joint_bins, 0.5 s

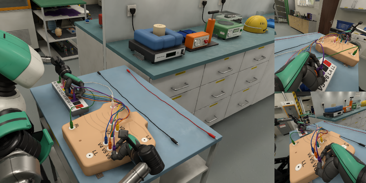R joints 136 104 -109 113 141 -81 -14, 374 -299 910, -46 55 -70, 76 65 1, 4, tips 18 33 107, 18 59 108, 7 45 62, -10 43 56, -22 42 51. L joints 75 89 -57 132 133 -45 5, 394 119 889, -40 -63 -67, -82 57 -5, 3, tips 18 -33 106, 18 -61 108, 6 -43 73, -10 -41 62, -21 -39 57. Torso joints 111. Base. Camera 95 -792 1523, 51 68 -53, 82 -57 5

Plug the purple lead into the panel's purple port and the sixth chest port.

132 122 143 119 127 116 139 12 128 129 128 128 130 128 128 127 135 128 126 133 128 128 131 143 122 143 126 107 103 158 11 128 127 129 128 128 128 128 128 128 128 129 130 128 128 130 128 128 128 128
